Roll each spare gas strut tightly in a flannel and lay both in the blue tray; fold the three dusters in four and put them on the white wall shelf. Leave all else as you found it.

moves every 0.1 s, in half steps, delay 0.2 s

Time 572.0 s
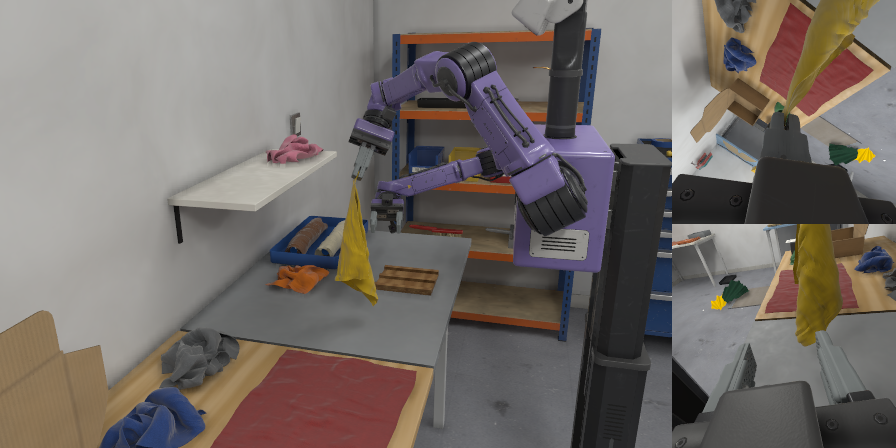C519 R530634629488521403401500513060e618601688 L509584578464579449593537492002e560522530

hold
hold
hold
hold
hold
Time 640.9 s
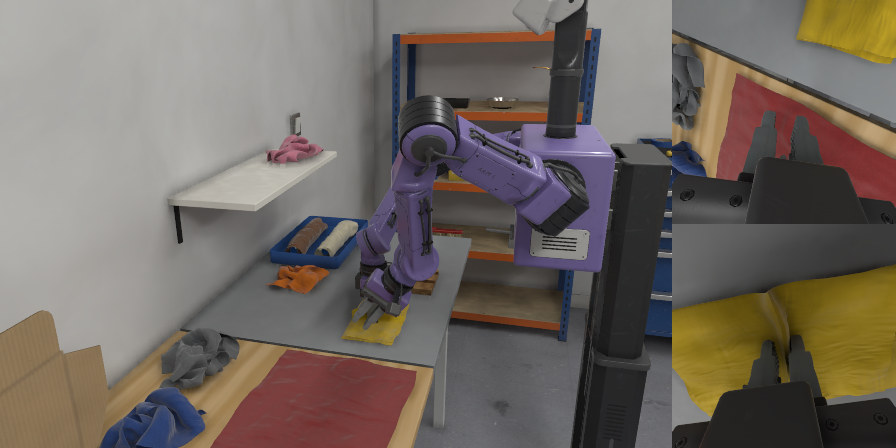C519 R519683590500600500529500596015e565588648 L509659542447580528580558485018e536542485

R500510500499500498496
hold
R502510501500500500497
hold
hold
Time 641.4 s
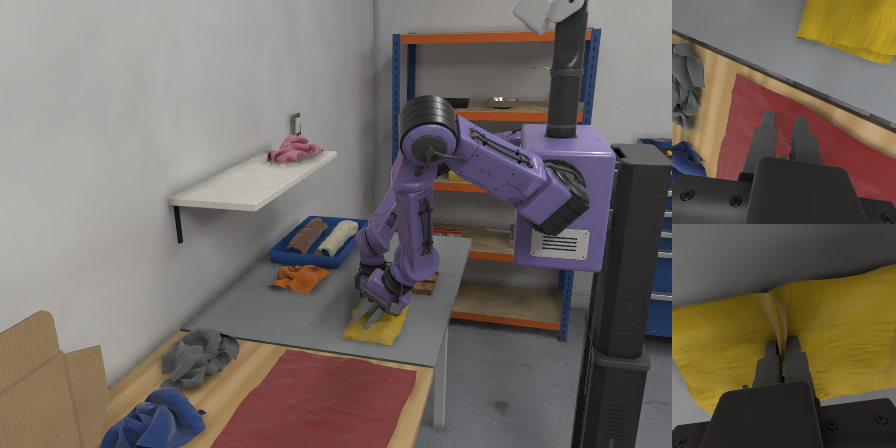C519 R519683590500600500529500596007e565588648 L509659542447580528580558485018e536542485

hold
R501508502
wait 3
R502490501
R501474502
R500458500
R500448500
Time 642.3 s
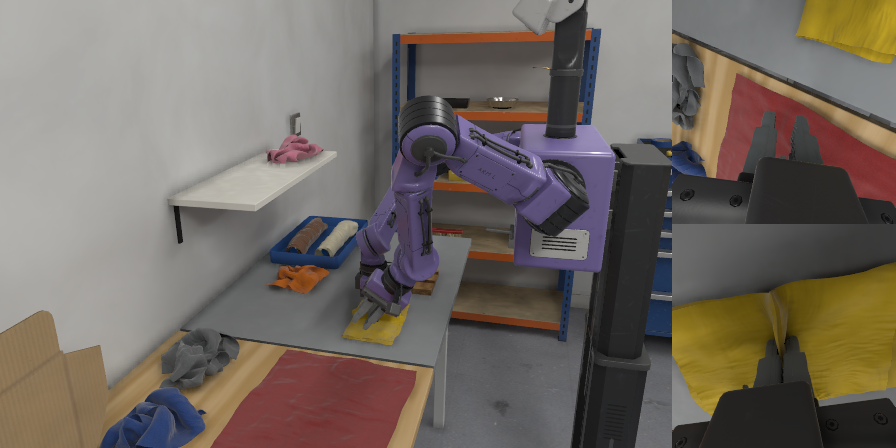C519 R520683590500600500529500596006e565588648 L509659542447580528580558485018e536542485

R502444499e504468513
R501442502500498500500e504468513
R499434504500494500500e505470517
R497428505501490502500
R498420507501486504500
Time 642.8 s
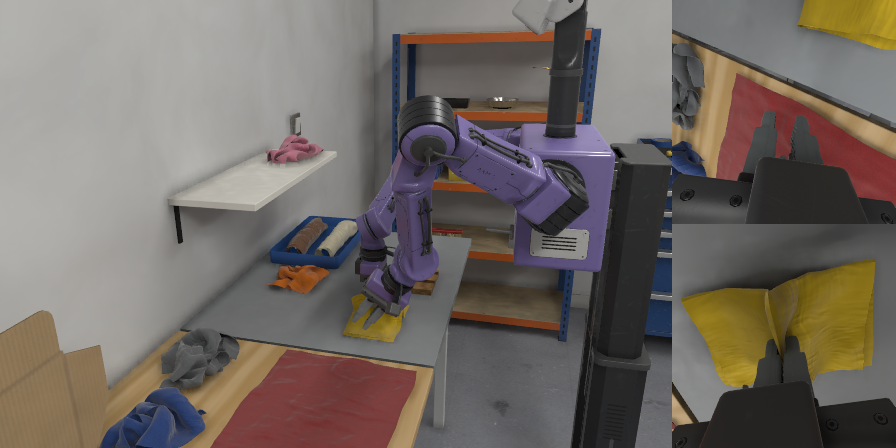C519 R520672590500600499529501596006e565581650 L509659542447580528580558485018e536542485

R500416506501484504500
R498412509501484504500e514452519
R497412511503484503500e517456520
R497412518507478504500e515458516
R496412522511472503500e514458510
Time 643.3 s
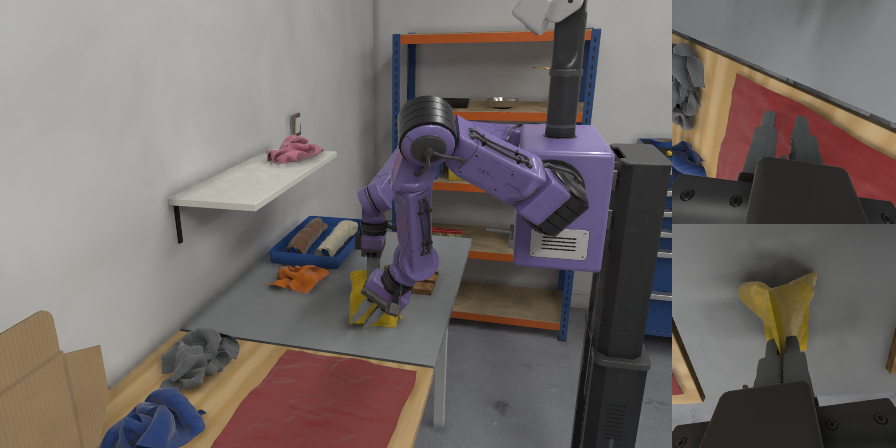C519 R519655592497600500519501598006e567572654 L508659542447580528580558485018e536542485

R495412526514466504500
R494412527514464506500
R494412527514464506500
R492412530516466506500e519458509
R493412531516466506500e520464511
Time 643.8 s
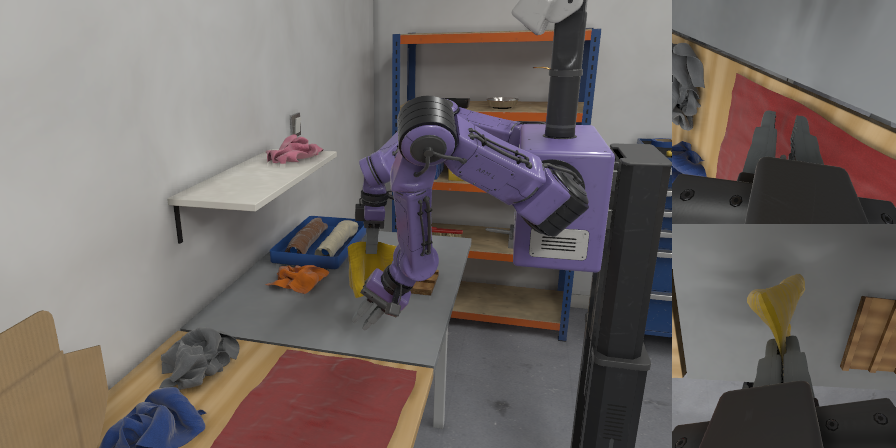C519 R518636597493599507498493600006e571562658 L508659542447580528580558485018e536542485

R491412532516466506500
R487414533516466504500
R485416534516466504500
R483416534515468502500e519472507
R482416537515468502500e516476506
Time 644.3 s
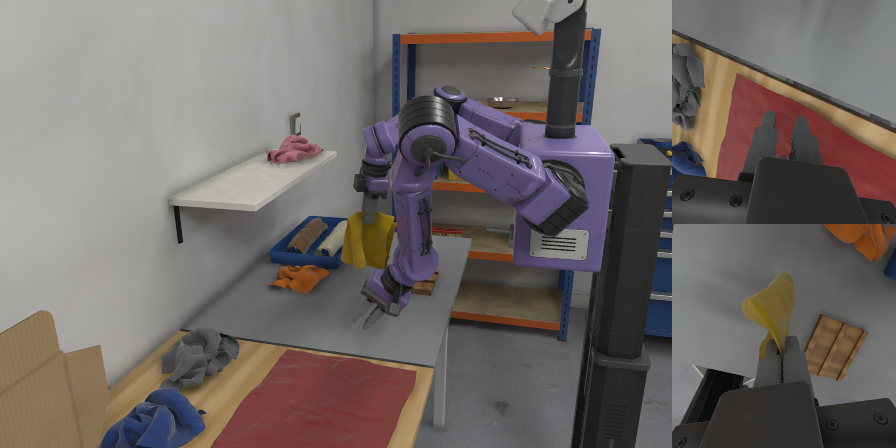C519 R516617603486598515473481595006e575554660 L508659542447580528580558485018e536542485

R482418537516468499500e514480504
R480418537517468501500
R480418537515468502500
R480418537515468502500
R478420538515468502500e511484501
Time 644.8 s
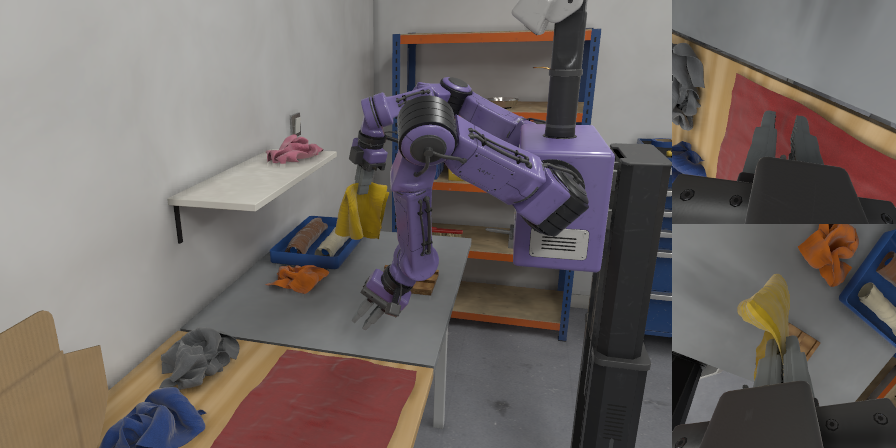C519 R512600611480596522452471583006e579548661 L508659542447580528580558485018e536542485

R474422537517468501500e508490500
R466426540517470509500e507496504
R458432540518472518500e507502510
R452436542518472526500
R448440541519472528500
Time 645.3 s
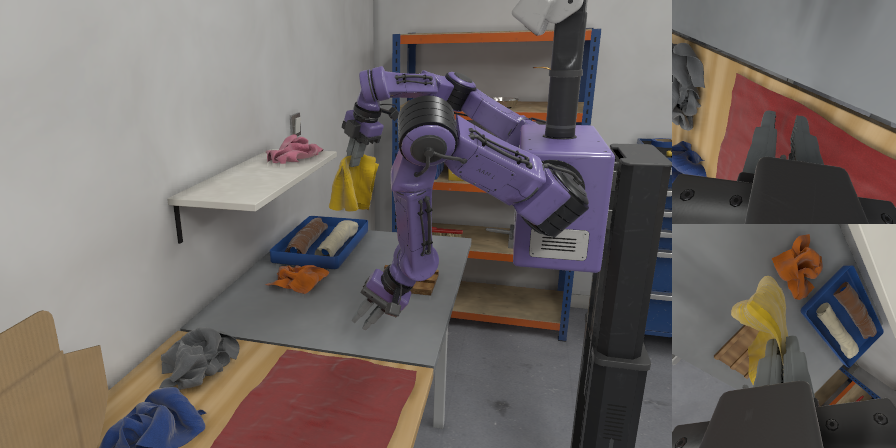C519 R506583619472592527436461566006e582545661 L508659542447580528580558485018e536542485

R446440542519470530500
R444442542521470529500
R443440540519470530500e504526522
R443440540519472530500e504528522
R445440540519472530500e504528522
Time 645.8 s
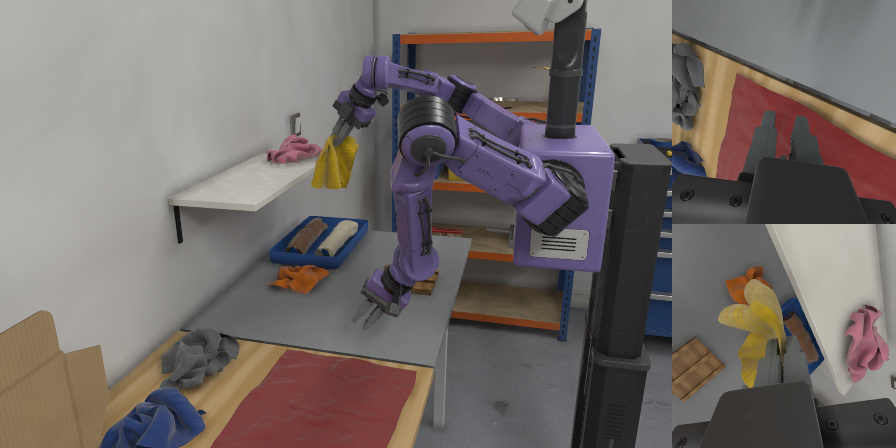C519 R495571627449580531434440545006e583547665 L508659542447580528580558485018e536542485

R448444537519474528500e506522519
R464460526514480519500e507514515
Re502508508
hold
hold
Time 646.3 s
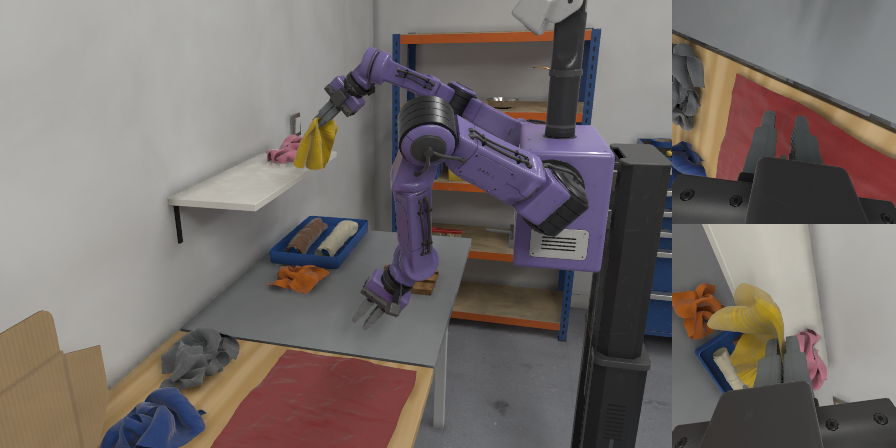C519 R485560635430566528439425525006e584552669 L508659542447580528580558485018e536542485

R500498500501500502500
hold
hold
hold
hold
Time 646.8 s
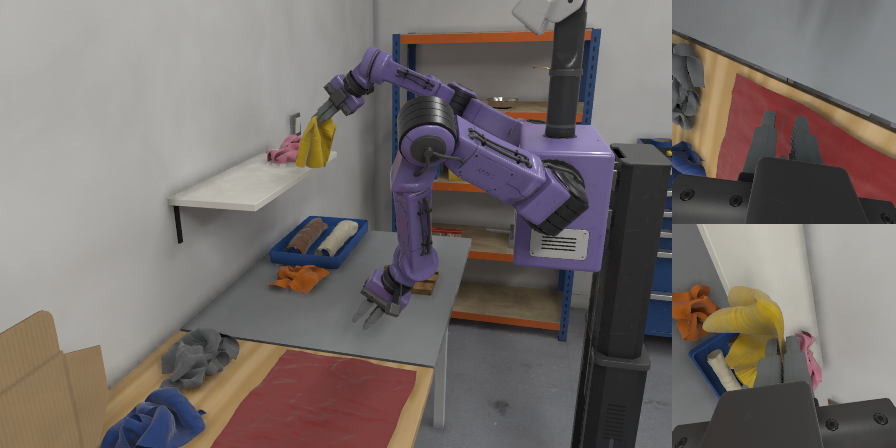C519 R484559635429565528440424524006e584553669 L508659542447580528580558485018e536542485

hold
hold
hold
hold
hold
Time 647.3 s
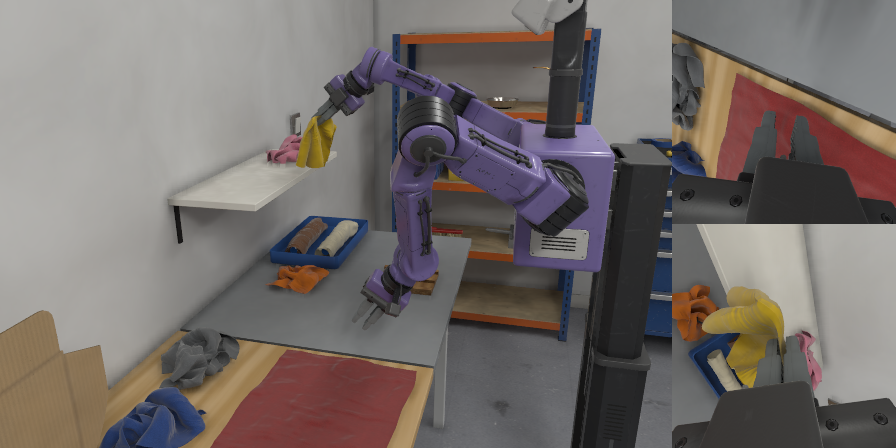C519 R484559635429565528440424524006e584553669 L508659542447580528580558485018e536542485

hold
hold
hold
R494500502501500502500
R467500510502496508500
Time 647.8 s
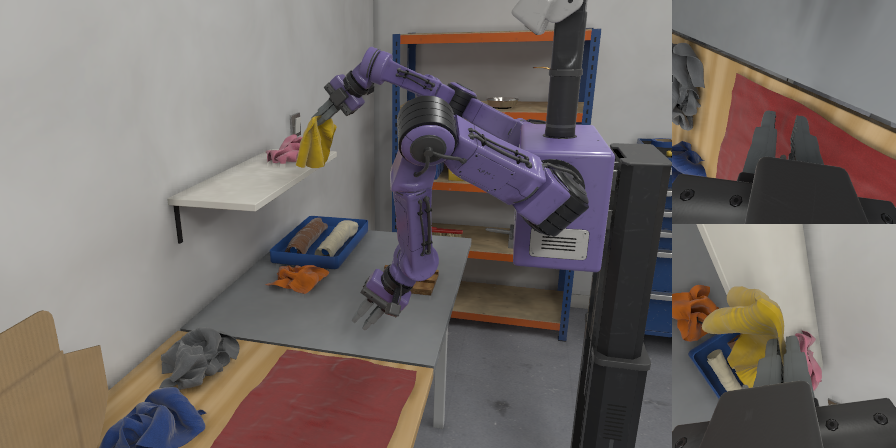C519 R485559635429565528440424524006e584553669 L508659542447580528580558485018e536542485

R433498520505494515500
R408496528508492519500e472526483
R397496531509490522500e466530479
R399498531509490522500e468530478
R402500530508490525500e470524478
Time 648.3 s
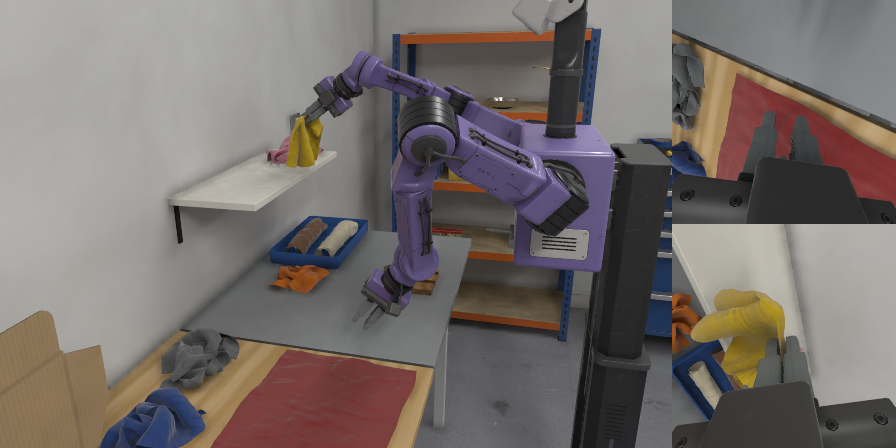C519 R474559638424558528445419520006e582555668 L509659542447580528580558485018e536542485

R410502527506492521500e472524475
R416504526506496519500
R420510524505498515500
R423512523504500513500
R425514523504500513500
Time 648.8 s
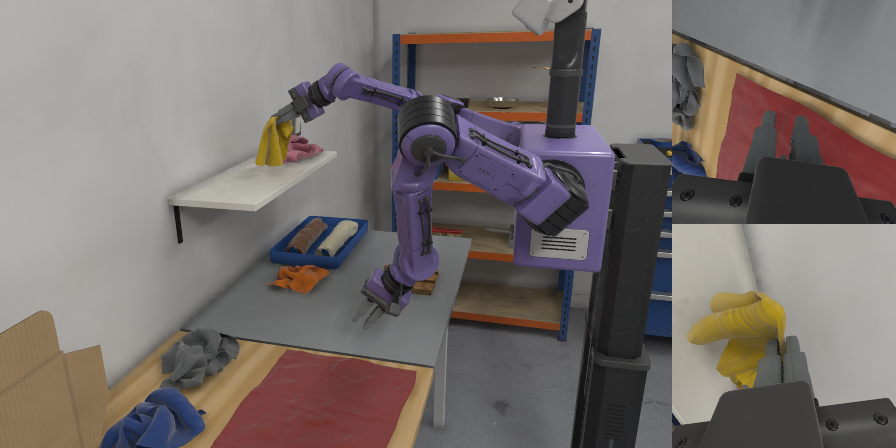C519 R454559644415546526456411514006e575560662 L509659542447580528580558485018e536542485

R429514521504500513500
R433514520504500513500
R441518518503500511500
R456524513503500510500
R471530509e484522476
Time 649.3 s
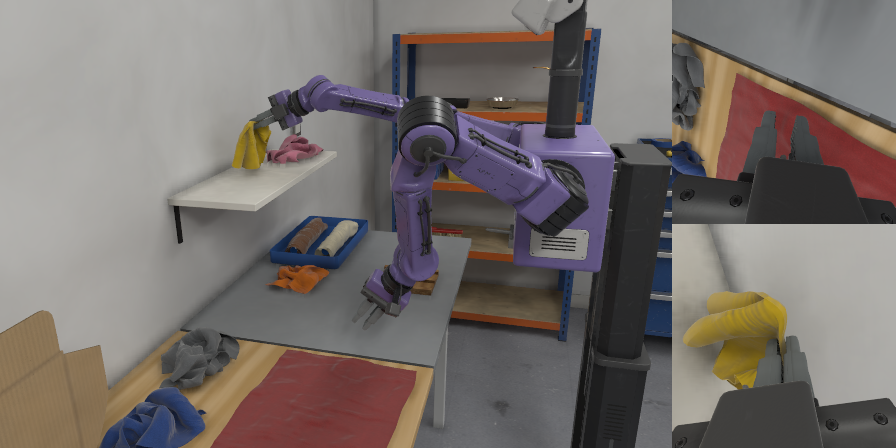C519 R439562649411538527464407512006e568562652 L508659542447580528580558485018e536542485

R489532503e493522496
R501534502e500520513
R513534496e509516531
R524530495e520514544
R533530490e521512550
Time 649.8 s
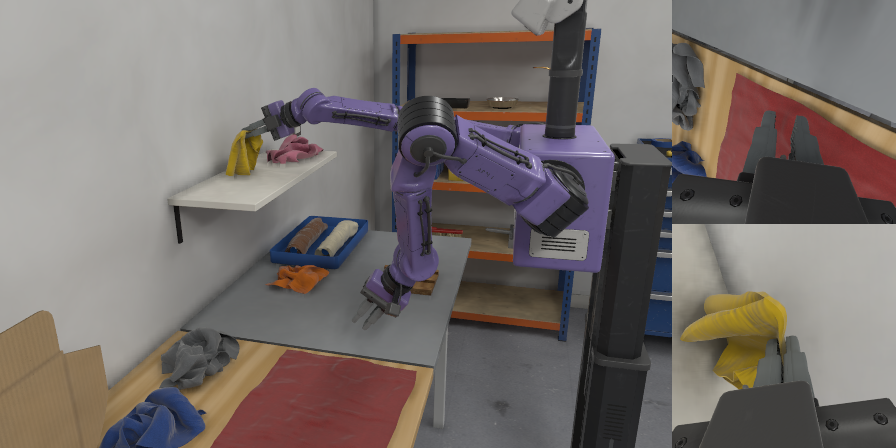C519 R434569650410535527467406511006e565566647 L508659542447580528580558485018e536542485

R536528489e523512549
R540530488e523514547
R540530488499500498500
R542530487
R540530488499500496500
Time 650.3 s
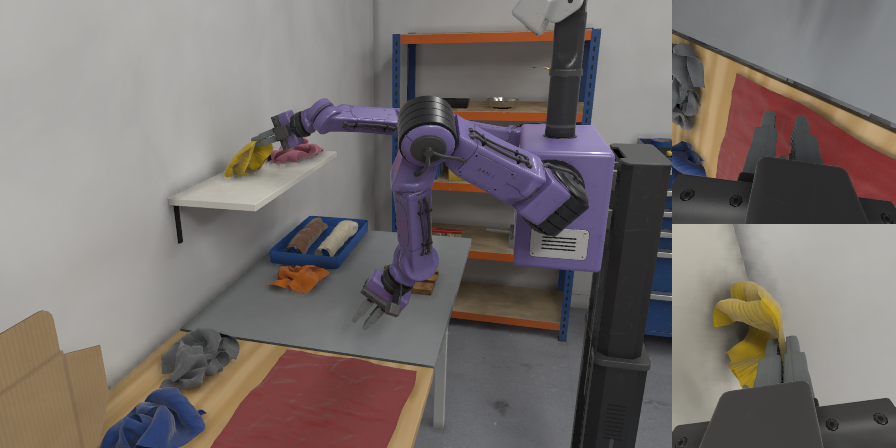C519 R441575648410534527467406511006e569569657 L508659542447580528580558485018e536542485

R529522491
hold
hold
hold
hold
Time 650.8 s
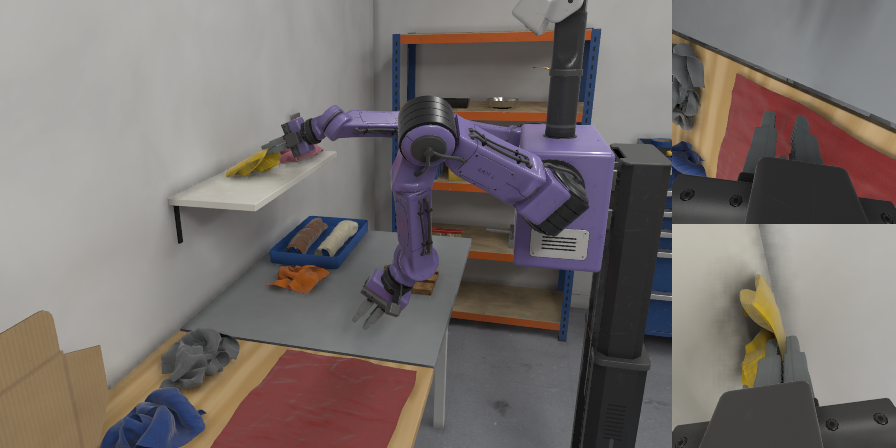C519 R448580646411536527466407511006e573570663 L509659542447580528580558485018e536542485

hold
R512508498
R520518496501500502500
R525526494
R527528492501500504500
R524528491
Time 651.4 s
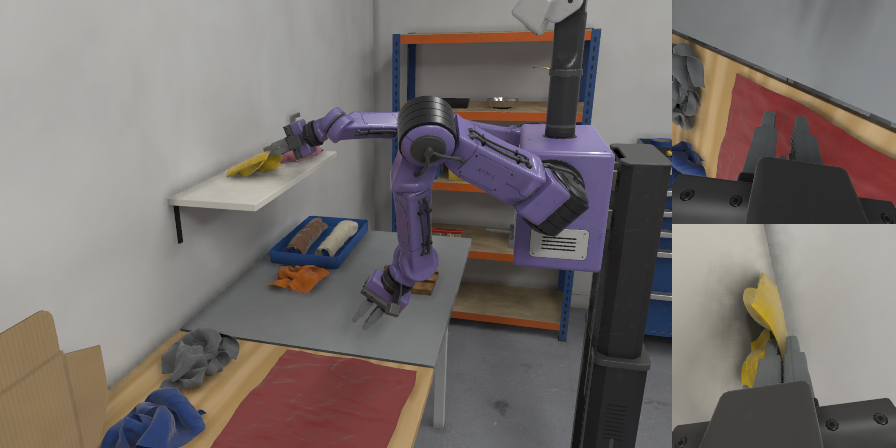C519 R449582646411536527466407511006e574571665 L508659542447580528580558485018e536542485

R522528489
R519528488e505518509
R517526487
R512518490
hold
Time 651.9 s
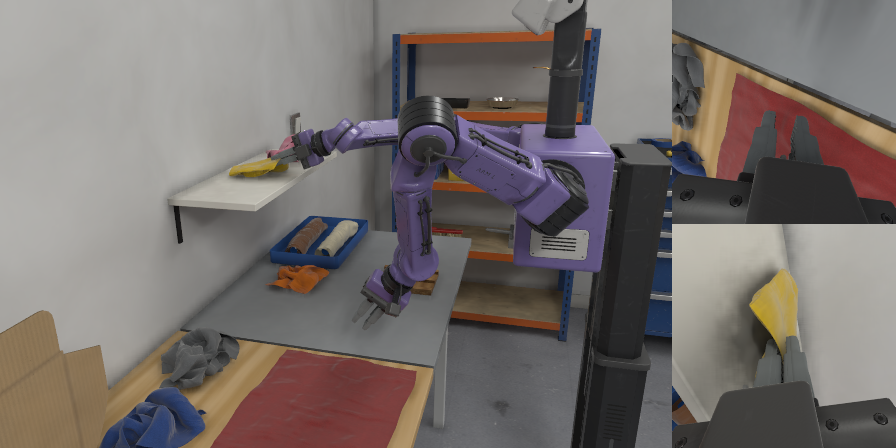C519 R454588644410534527467406511006e577573668 L508659542447580528580558485018e536542485

hold
hold
R504504505500498500500
R505506511500494500500
R509508516500492500500
R510510518500492500500
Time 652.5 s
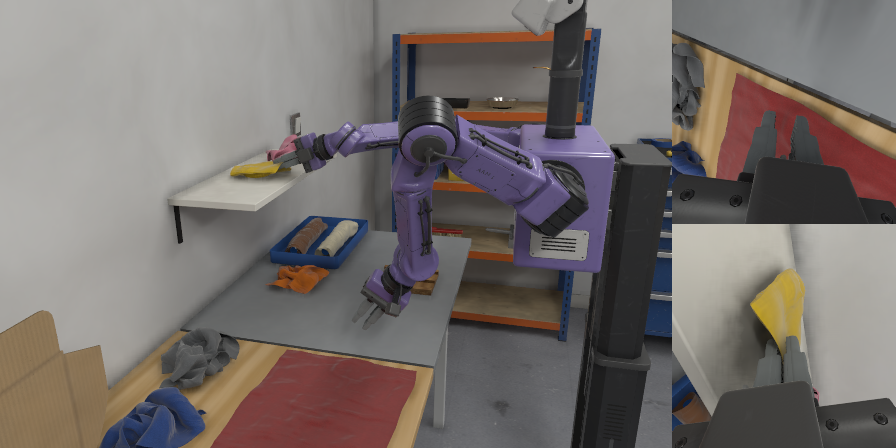C519 R455589643410534527467406511006e578575669 L508659542447580528580558485018e536542485

R510510518500492500500
R509510516500492500500
R510510514
R510510514
R512508511
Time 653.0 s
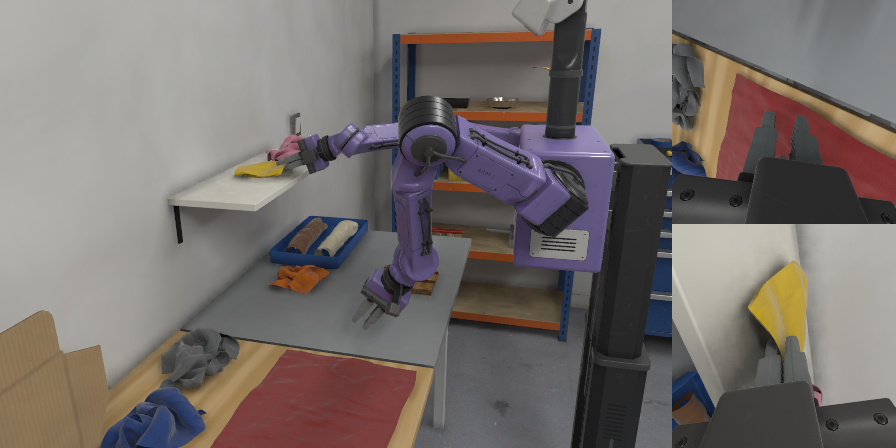C519 R457591646409535522467406509006e582575673 L508659542447580528580558485018e536542485

R511508509
R511508509
R509508510
hold
R505502503
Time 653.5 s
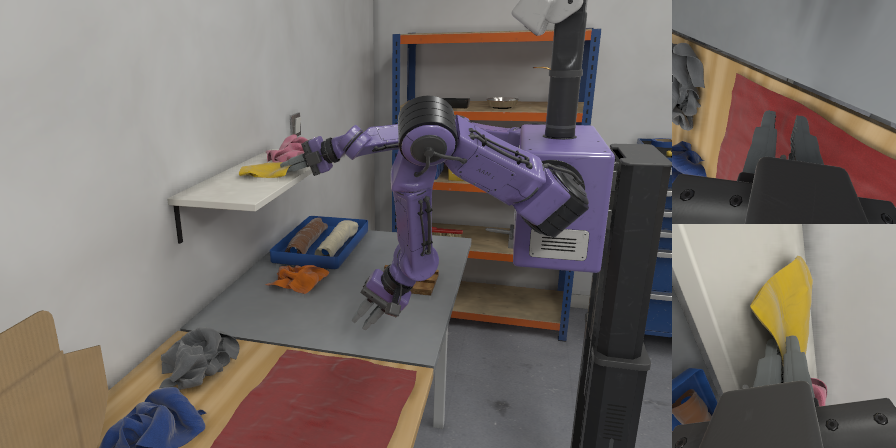C519 R459593649408535521466406508006e584576676 L508659542447580528580558485018e536542485

hold
hold
hold
L480466508497504509500
L457434515495506518500e527450521
L440410522493508525500e540434528
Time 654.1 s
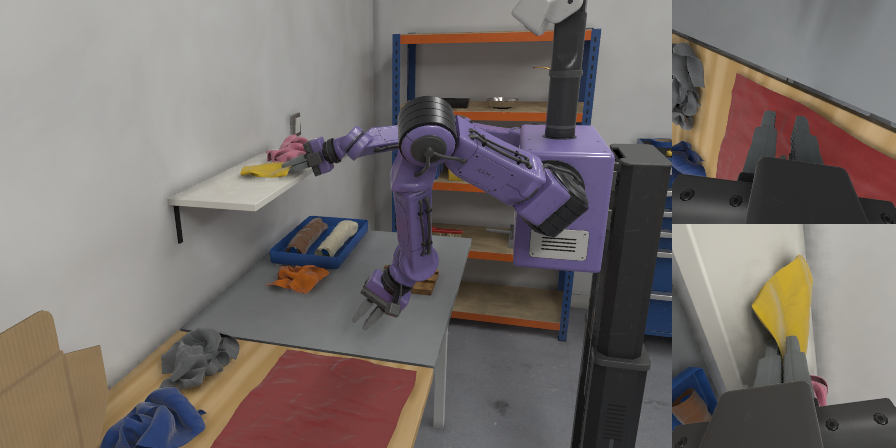C519 R460594649408534521467406508006e585576676 L508659542447580528580558485018e536542485

L437402525494508527500e544436528
L437402527494508527500
L438400531494508529500
L442402536499510525500
L446402543505512524500
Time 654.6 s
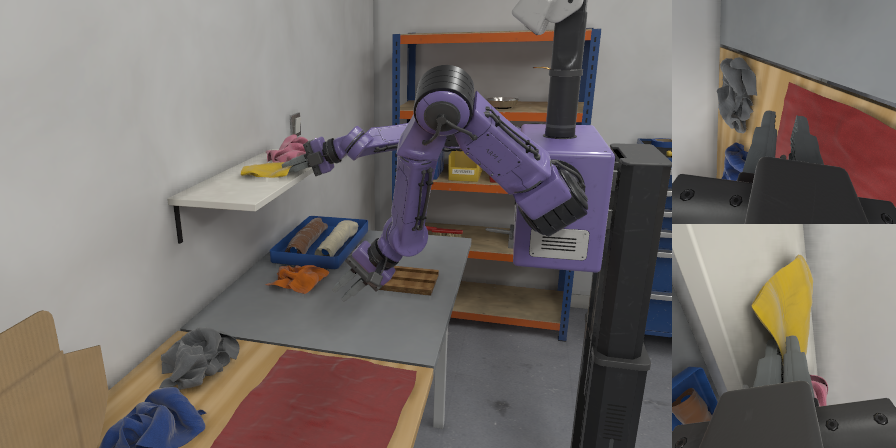C519 R460594649408534521467406508006e585576676 L496640546435571528567570477018e543530490

L450404549508514520500
L453406552510514520500e517494466
L454404554510516520500e507508454
L456406555510516520500e498518446
L454404554510516520500e496518453
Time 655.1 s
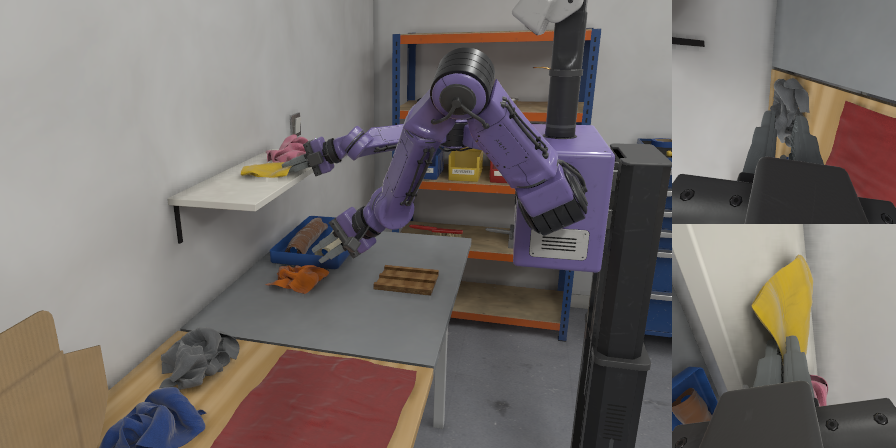C519 R460594649408534521467406508006e585576676 L485620556428559537553581475018e550524489

L454406556510516520500e492522461
L455408558510516520500e487524472
L456414561512516517500e482522489
L454426570511516515500
L454438581510516514500
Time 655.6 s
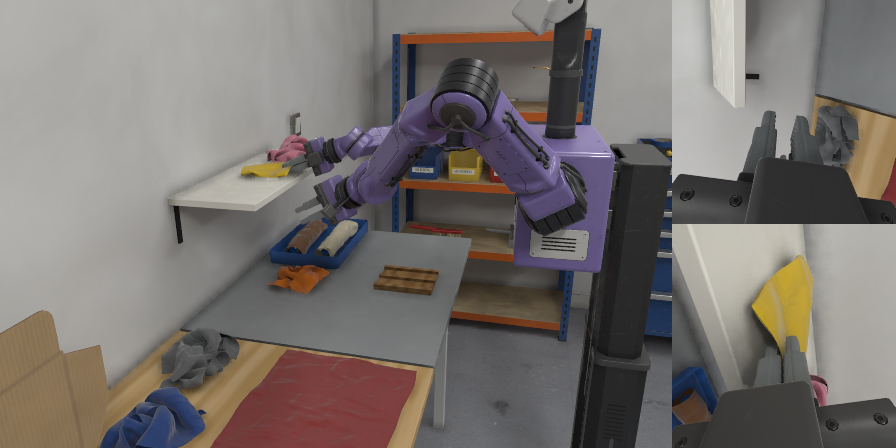C519 R460594649408534521467406508006e585576676 L476601568425545549538589476018e550527480

L454450591510518512500e460528533
L454458597510518512500e452542533
L455462599509518510500e445554533
L455464599509518510500e445560538
L455464599509518510500e445566540
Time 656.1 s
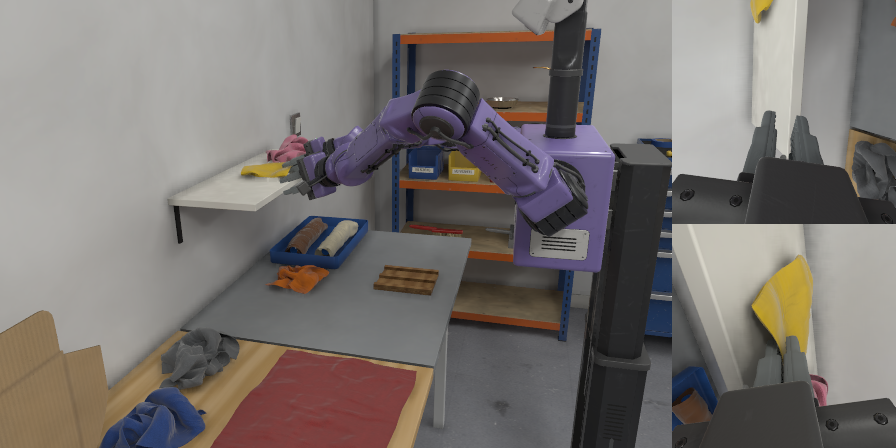C519 R460594649408534521467406508006e585576676 L466588585428535560527594478018e543532485

L458466594509518510500e450568540
L470476568507512508500
hold
hold
L501500504
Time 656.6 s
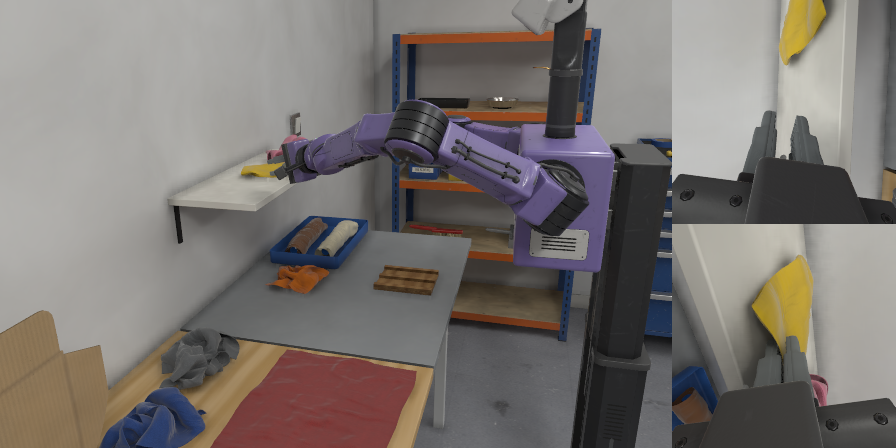C519 R460594649408534521467406508006e585576677 L457581603434527570518596481018e533544494

hold
hold
hold
R492488500 L504500486500498500500
R485474498 L510500470500496500500
R479460498500502500500e483488484 L514500458500494500500
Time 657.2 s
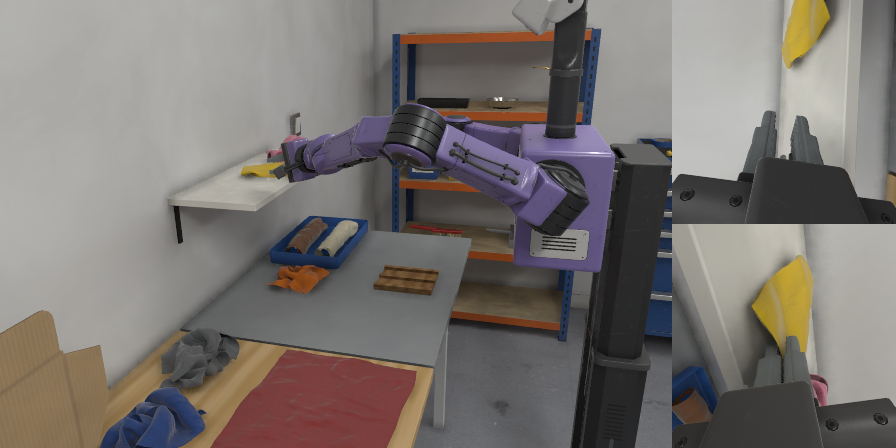C519 R460594649408534521467406508006e585576676 L457581604434526570518597481018e532545494

R479456494e480486481 L517500451500492500500
R477454492e479484479 L517500451502492499500
R474454491500502500500e476484476 L516500456500492500500
R465452490 L514498458500492500500
R459454483 L513500459500492500500
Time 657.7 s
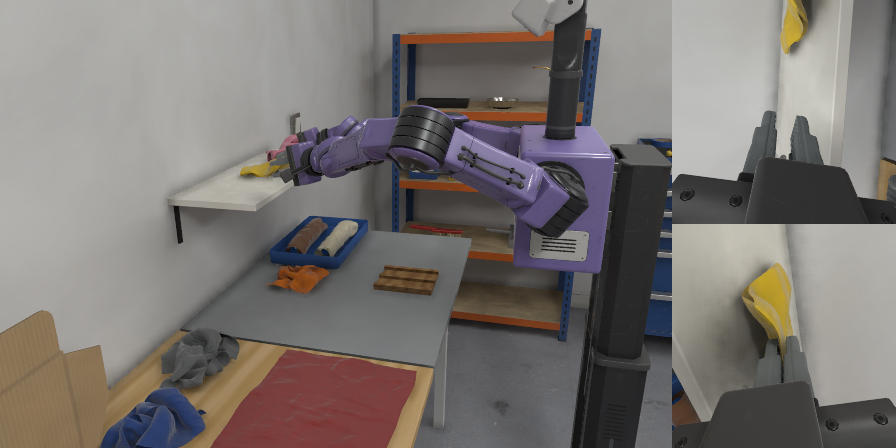C519 R456586649409535522466406509006e582573673 L460581595430526567519597482018e534545487

R454452478 L511502459500492500500
R451450475 L509500460500492500500
R450452473 L508500464500492500500
R450454473 L507500469499492498500
R454460472 L506500477
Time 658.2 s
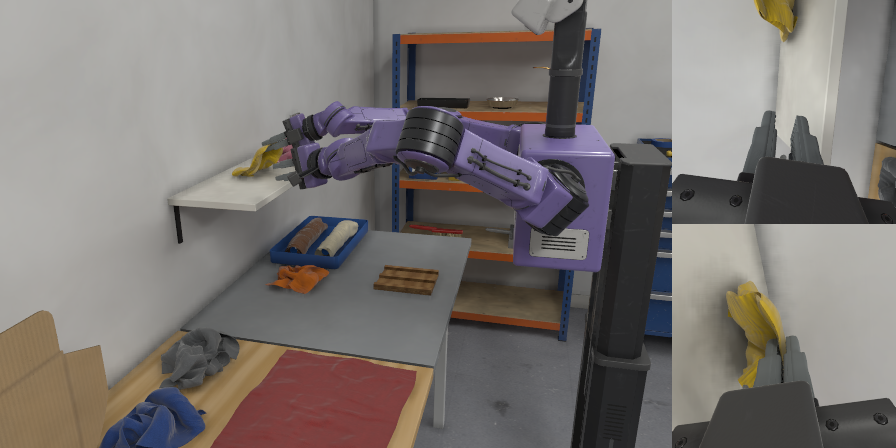C519 R447576645409535522466406509006e575569665 L463581587427525563519597483018e536544479

R457466469501498502500 L504500486
R459470469501496502500 L502500491
R460474466
R460476466500496500500
R465476467500496500500
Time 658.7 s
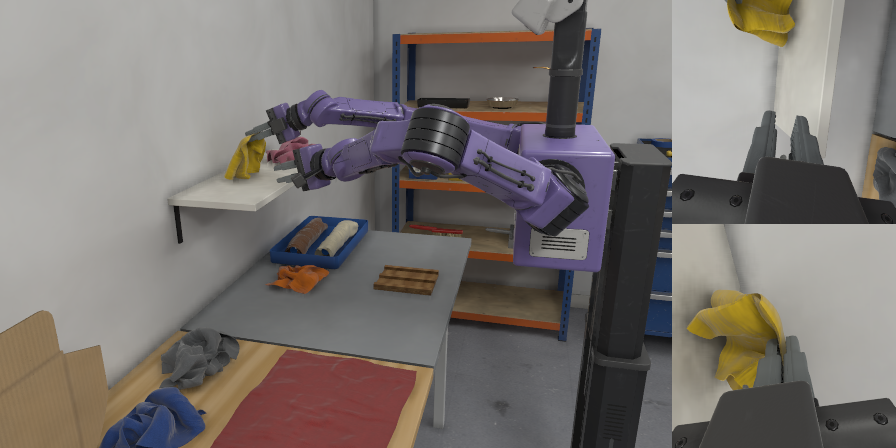C519 R437568639409535521466406509006e567565652 L463581583425526561520597484018e538544476

R476482476
hold
hold
hold
hold
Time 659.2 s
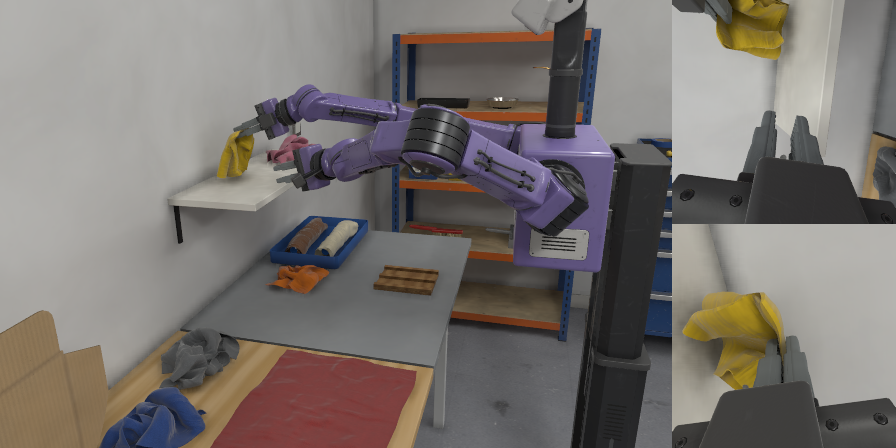C519 R431565633408535519466406508006e563563638 L463581582425526561521597484018e538544476

hold
hold
hold
hold
hold
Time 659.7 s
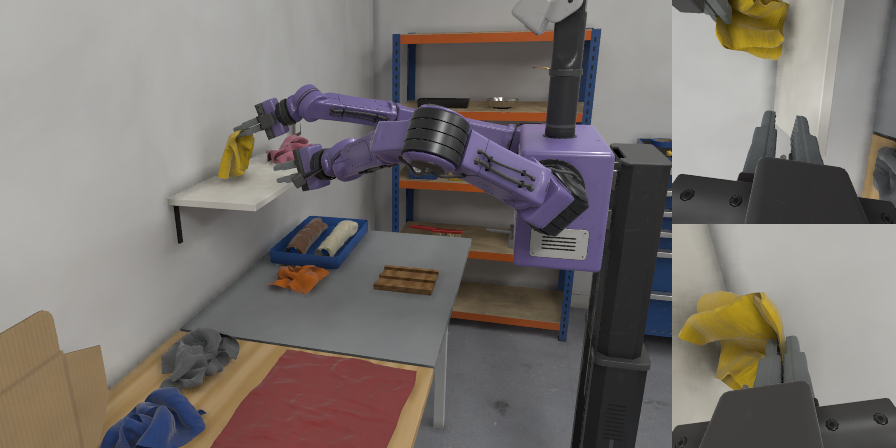C519 R431565633408535519466406508006e563563638 L463581583425526561521597484018e538544476

hold
hold
hold
hold
hold
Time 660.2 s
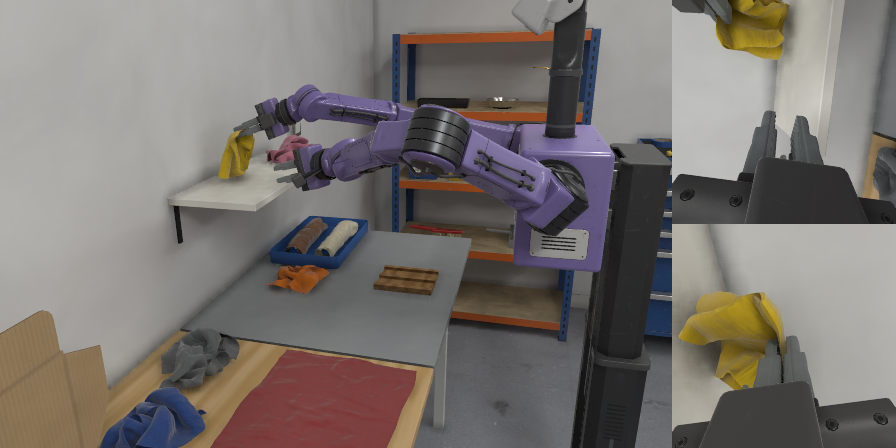C519 R431565634408535519466406508006e563563638 L463581583425526561521597484018e538544476

R502508506
R503516510501504502500e500514513
R505522515
R505522517500506500500
R510522518
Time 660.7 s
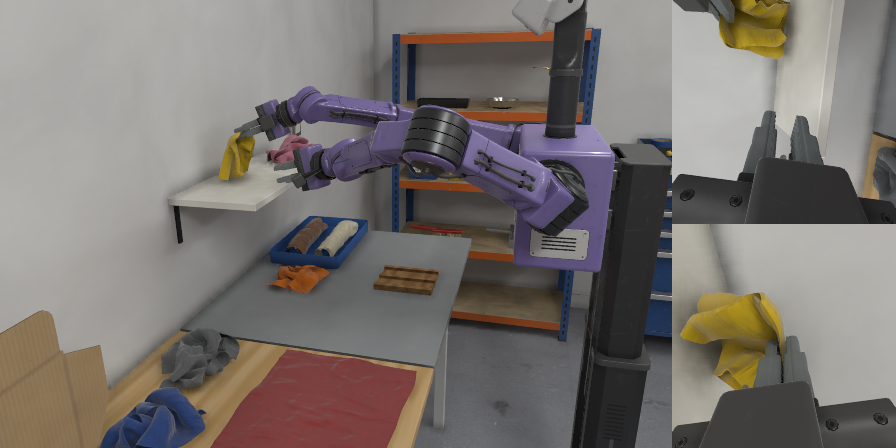C519 R432566634408534520467406508006e563564639 L463581583425526561521597484018e538544476

R515522521
R517522522
R520522525
R522522525
R524522524
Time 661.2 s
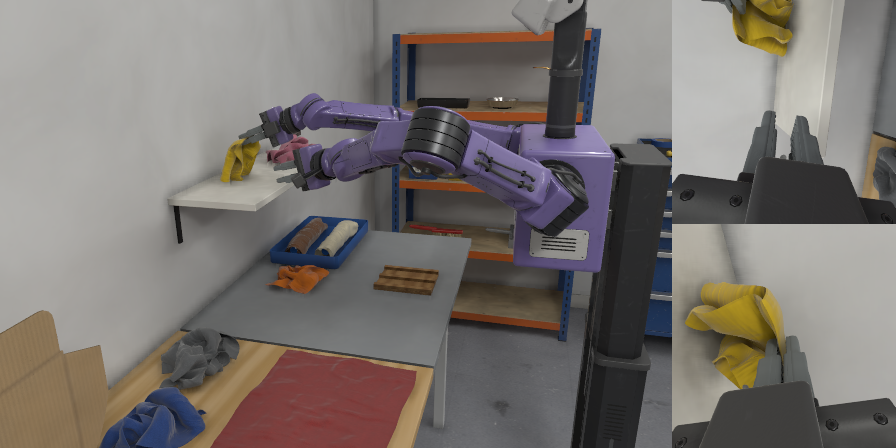C519 R434571638409535522466406509006e564566645 L463581583425526561521597484018e538544476

R525522522
R527522521500498500500
R530522522500496500500
R532522522e527518548
R532522522500496500500e528516546
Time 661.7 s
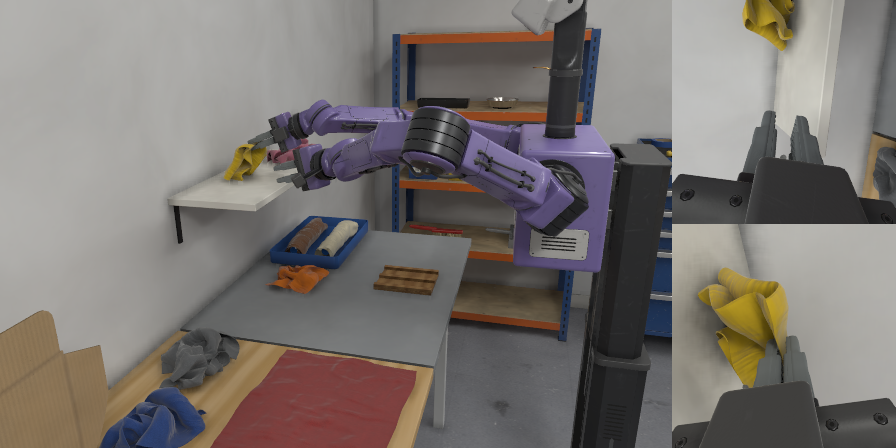C519 R439576643409535522467406509006e568567655 L463581583425526561521597484018e538544476

R531520520500496500500e527514542
R521514514
hold
hold
hold
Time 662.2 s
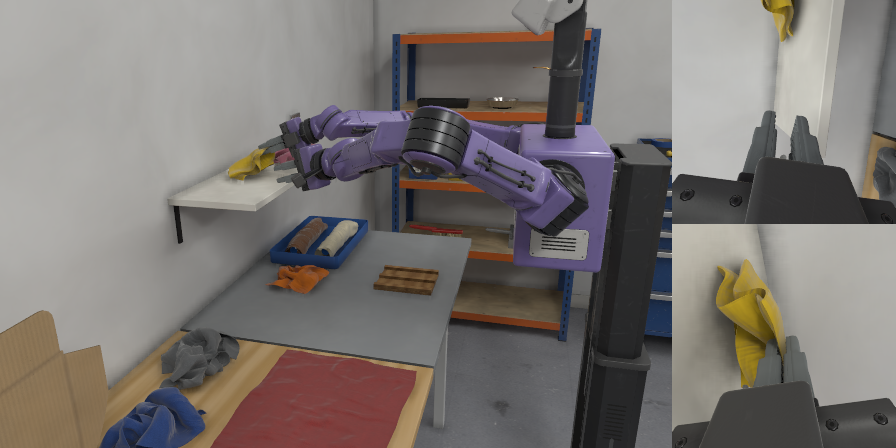C519 R445580648408535519466406508006e574570664 L463581583425526561521597484018e538544476

hold
hold
R503496491
R507494481
R506494473
R508496470
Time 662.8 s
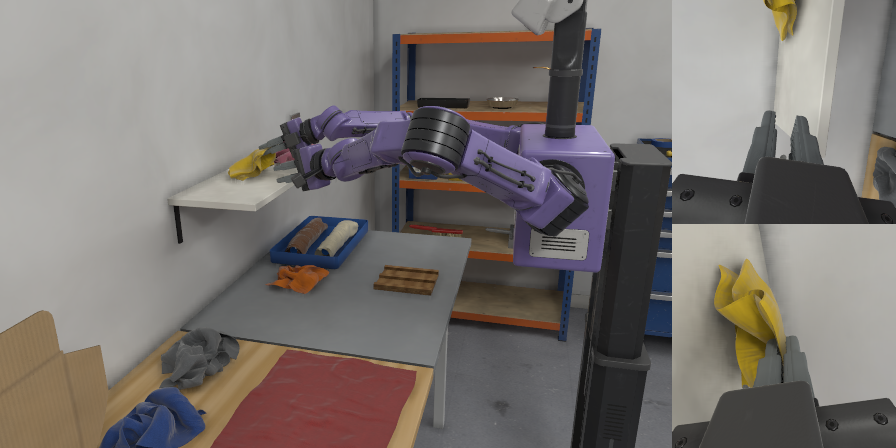C519 R445580647408535519466406508006e574570665 L463581583425526561521597484018e538544476

R508498472
R509502474501500502500
R510504476
R510506478
R512508478501500502500
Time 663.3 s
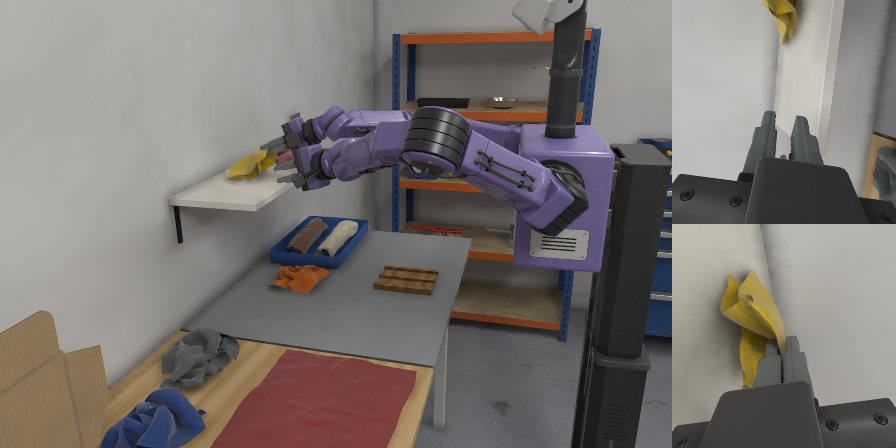C519 R447579642408534519467406508006e574569664 L463581583425526561521597484018e538544476

R510508478
R508506485
hold
hold
hold
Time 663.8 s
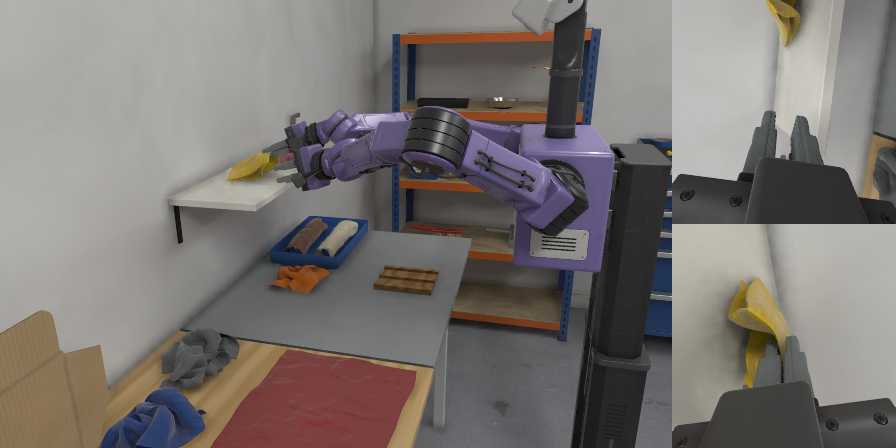C519 R449581637408533520468406508006e574570665 L463581583425526561521597484018e538544476

R506506498501500502500
R512510498
R516516499e508518514
R517516501501502502500e505516511
R516518499
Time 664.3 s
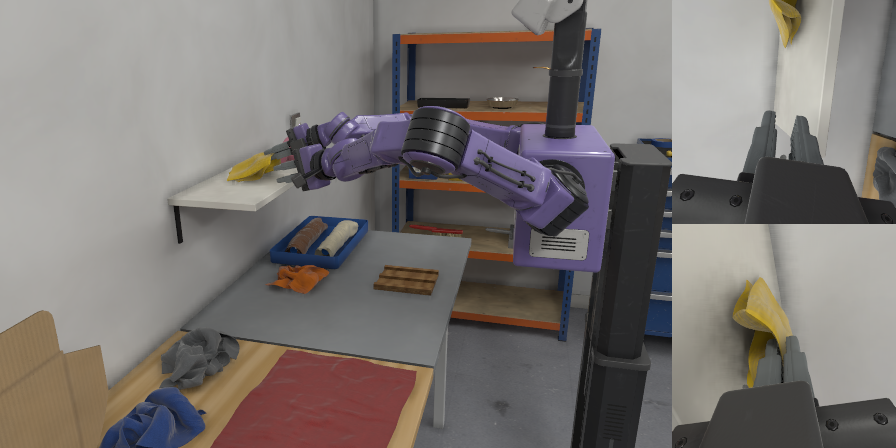C519 R450582637407533520468405507006e575570665 L463581583425526561521597484018e538544476

R516518499501502502500
R515518500501504502500 L500500500
R515518502
R515520502500504500500
R517522501500504500500
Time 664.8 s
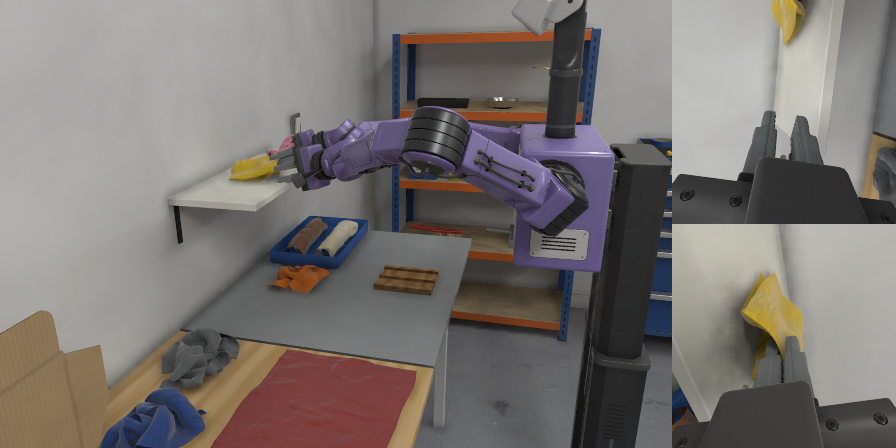C519 R454586637408531521469405508006e577573668 L463581583425526561521597484018e538544476

R518522503500504500500
R516520504500504500500
R511514503
hold
hold
